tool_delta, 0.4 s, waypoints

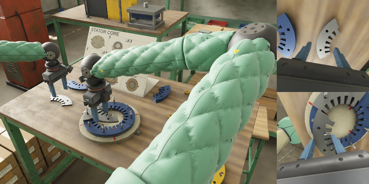R -164 577 709, 0 100 0, 50 0 87, 49. L -408 625 962, 0 100 0, -49 0 -87, 66. Base. Camera 677, -2 56 83, 100 3 0

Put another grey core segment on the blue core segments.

R517482502500500501490 L501500499500500500500 B500500500
